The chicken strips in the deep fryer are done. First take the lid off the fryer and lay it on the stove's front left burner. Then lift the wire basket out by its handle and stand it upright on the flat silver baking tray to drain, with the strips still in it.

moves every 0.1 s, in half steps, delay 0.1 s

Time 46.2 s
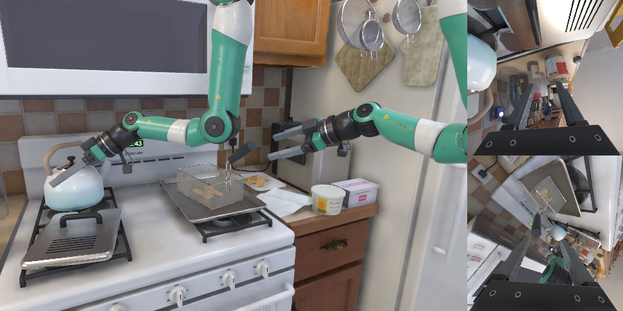C514 R529545448423539550474553419065e607521364 L388568432421556474526492404046e495528431

hold
hold
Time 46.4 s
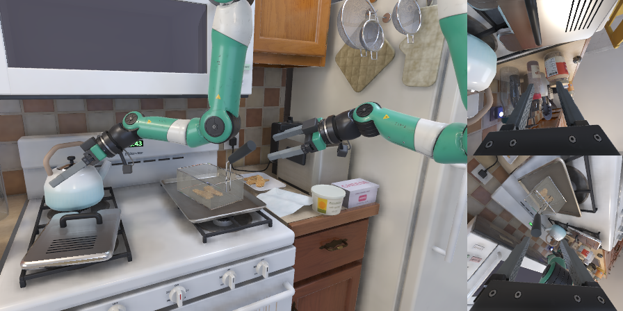C514 R529545448423539550474553419065e607521364 L388568432421556474526492404046e495528431

hold
hold
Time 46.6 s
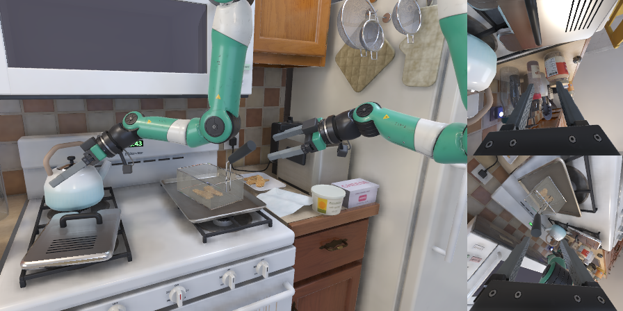C514 R529545448423539550474553419065e607521364 L388568432421556474526492404046e495528431

done
